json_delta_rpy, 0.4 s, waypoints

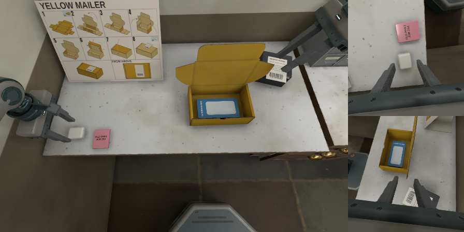R 749 -140 197, -6 47 -88, 100 2 -5, 47. L 574 593 68, 0 0 -100, -100 -2 0, 65. Base. Camera 383 211 636, 38 1 -92, -1 -100 -1

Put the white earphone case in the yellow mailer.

{"right": {"position": {"x": 0.0, "y": -0.1, "z": 0.0}}, "left": {"position": {"x": 0.7, "y": 0.5, "z": -55.8}, "rotation": {"roll": 0.0, "pitch": 0.6, "yaw": 0.5}}, "base": {"forward": 0.2, "left": 0.0, "turn_left": 0.0}}
